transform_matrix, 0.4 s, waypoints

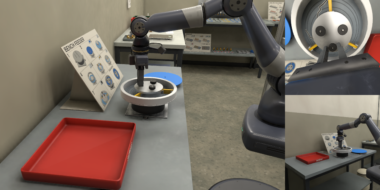R 596 185 118, -1 0 -100, -52 85 0, 31. Camera 216 1001 479, 37 -83 -42, -91 -42 1
matrix: -0.852 -0.524 -0.006 0.596 -0.524 0.852 0.001 0.185 0.004 0.004 -1.000 0.118; gripper: 0.031

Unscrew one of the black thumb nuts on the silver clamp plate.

matrix: -0.550 -0.835 -0.006 0.597 -0.835 0.550 -0.003 0.185 0.006 0.004 -1.000 0.118; gripper: 0.000
